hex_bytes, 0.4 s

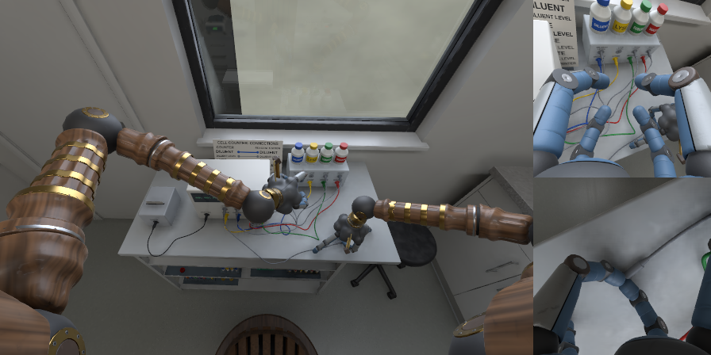R 339 920 392, 0 100 0, -35 0 94, 0, tips 0 -8 163, 140 0 163, 0 7 163, -140 0 163. L 99 630 476, 43 60 67, 59 -75 30, 56, tips 0 38 179, 38 0 179, 0 -38 179, -38 0 179. Base. Head 0 50. Camera 1754, 0 77 64, 100 0 0

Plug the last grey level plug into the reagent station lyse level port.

8008037C1800800800FFF80081F7DF7C98008248007D67D485A800847800800800800800800B63800800800800800800800800800800800800800800800800800
